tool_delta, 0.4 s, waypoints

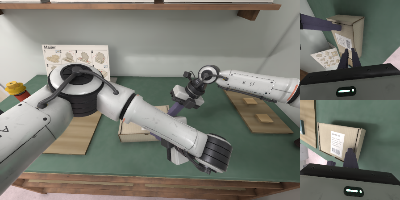R 82 449 347, -47 88 -4, 88 47 6, 0. L 15 423 264, -46 65 61, 6 71 -71, 13. Base. Camera 534, 0 69 72, 100 0 0

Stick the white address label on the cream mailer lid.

R501502505500500500500 L497480518500501501487 B500500500
